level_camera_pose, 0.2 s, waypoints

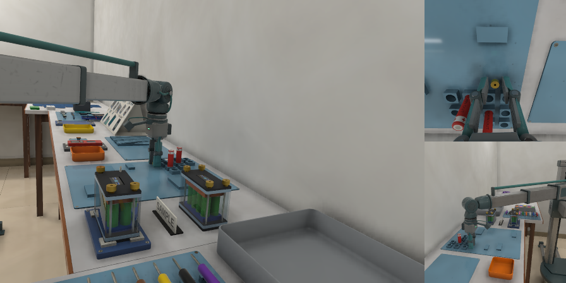R -167 267 942, 1 100 0, -54 0 84, 26. Base. Camera 1086, 2 19 98, 100 -9 0
R458567485501600500446500584026 B500500500

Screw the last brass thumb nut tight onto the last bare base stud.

R458567485500600499446501584000
